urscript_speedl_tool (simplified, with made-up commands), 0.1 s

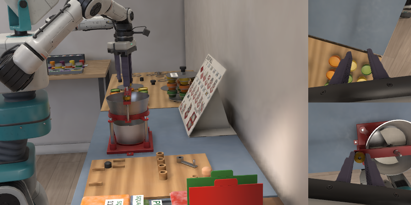R -119 352 1651, 0 100 0, -21 0 -98, 26. L -160 393 1993, 1 100 0, -89 1 -45, 40. Base. Camera 571, -1 26 97, 100 4 0

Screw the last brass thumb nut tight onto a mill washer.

right: speedl(in_tool([0.000, 0.000, 0.000, 0.00, 0.00, 1.94]), a=5)
right: rq_move(255)
left: speedl(in_tool([0.000, 0.000, 0.000, 0.00, 0.00, 0.00]), a=5)
left: rq_move(175)
set_base([0.000, 0.000, 0.00])
